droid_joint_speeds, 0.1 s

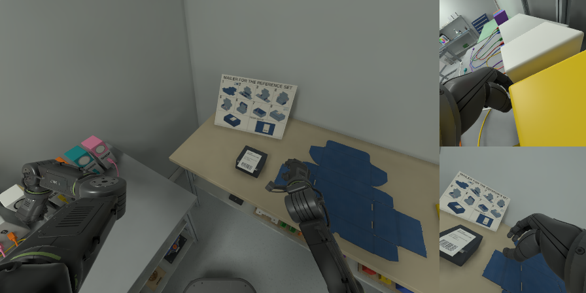R joints -11 20 -13 133 -24 -65 58, 465 -232 1015, 52 2 -85, 76 -48 45, 21, tips 13 22 104, 20 56 106, 5 57 105, -8 34 56, -18 33 50. L joints 52 8 83 64 -89 -71 98, 353 635 907, 9 22 -97, 92 -40 0, 6, tips 12 -30 104, 21 -48 105, 8 -49 104, -8 -36 47, -18 -35 43. Torso joints 845. Base. Head 0 48. Camera 129 -1 1513, 67 0 -74, 0 -100 0

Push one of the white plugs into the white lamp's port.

[0.02, -0.01, -0.01, -0.01, 0.00, -0.01, 0.00, 0.73, 0.000, 0.000, 0.000, 0.000, 0.000, 0.000, 0.000, 0.000, 0.000, 0.000, 0.000, 0.000, 0.000, 0.000, 0.000, 0.01, 0.12, -0.02, -0.22, -0.02, -0.01, 0.11, 1.00, 0.000, 0.000, 0.000, 0.000, 0.000, 0.000, 0.000, 0.000, 0.000, 0.000, 0.000, 0.000, 0.000, 0.000, 0.000, 0.000, 0.000, 0.000, 0.00, 0.00, 0.00]
